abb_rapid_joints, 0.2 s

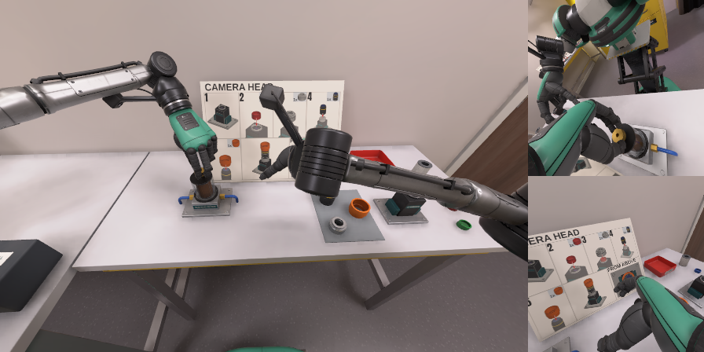R joints 77 40 -69 134 30 -102 134, 482 -48 156, 44 46 -77, 71 -70 -1, 84, tips 15 -3 125, 24 96 125, 6 96 125, -10 40 66, -22 39 60. L joints 107 35 -99 70 134 -98 -103, 503 149 128, 0 0 -100, 77 64 0, 17, tips 15 -31 124, 24 -62 125, 6 -65 125, -10 -40 62, -21 -39 55. Torso joints 224. Base. Head -2 34. Camera 153 -3 429, 73 -2 -68, -3 -100 0
T_ROB_R: MoveAbsJ [77.4,40.4,-69.3,133.6,29.6,-102.1,134.0], vmax, fine, tool0;
T_ROB_R: g_MoveTo 83.9;
T_ROB_R: Set_thumb [15.0,-3.0,124.6];
T_ROB_R: Set_index [24.0,96.0,125.3];
T_ROB_R: Set_middle [6.1,95.9,125.3];
T_ROB_R: Set_ring [-9.7,40.3,66.0];
T_ROB_R: Set_little [-21.7,39.1,59.5];
T_ROB_L: MoveAbsJ [107.4,35.4,-98.9,70.4,133.9,-98.4,-103.1], vmax, fine, tool0;
T_ROB_L: g_MoveTo 17.2;
T_ROB_L: Set_thumb [14.8,-31.5,124.2];
T_ROB_L: Set_index [24.0,-62.4,125.0];
T_ROB_L: Set_middle [6.4,-64.9,125.1];
T_ROB_L: Set_ring [-9.6,-40.2,61.6];
T_ROB_L: Set_little [-20.6,-39.0,55.4];
Set_torso [223.6];
Set_base [0.0,0.0,0.0];
Set_head [-1.5,34.4];

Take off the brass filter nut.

T_ROB_R: MoveAbsJ [77.4,40.5,-69.2,133.7,29.7,-102.1,134.0], vmax, fine, tool0;
T_ROB_R: Set_thumb [15.2,-2.4,124.5];
T_ROB_R: Set_index [23.9,95.9,125.3];
T_ROB_R: Set_middle [6.0,96.1,125.3];
T_ROB_R: Set_ring [-9.7,40.3,66.3];
T_ROB_R: Set_little [-21.4,39.1,58.9];
T_ROB_L: MoveAbsJ [109.8,45.4,-100.8,82.3,134.9,-80.9,-80.8], vmax, fine, tool0;
T_ROB_L: g_MoveTo 2.0;
T_ROB_L: Set_thumb [16.9,-50.5,117.7];
T_ROB_L: Set_index [22.8,-54.6,122.9];
T_ROB_L: Set_middle [5.9,-55.4,121.5];
T_ROB_L: Set_ring [-9.6,-40.2,58.7];
T_ROB_L: Set_little [-19.9,-39.0,54.3];
